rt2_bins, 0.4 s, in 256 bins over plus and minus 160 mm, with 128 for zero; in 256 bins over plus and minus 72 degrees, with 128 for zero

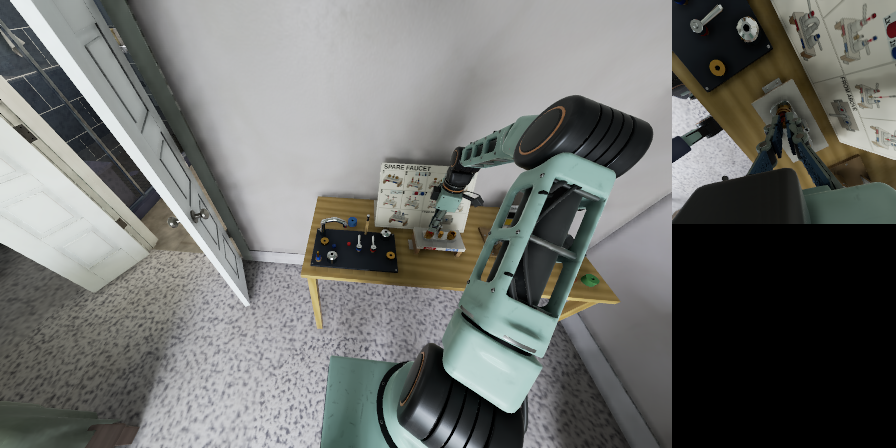R 582 -161 114, 1 0 -100, 97 -26 1, 8. Base. Camera -2 143 738, 66 7 -75, 10 -99 0

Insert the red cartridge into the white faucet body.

0 128 128 129 128 128 128 186 128 128 128
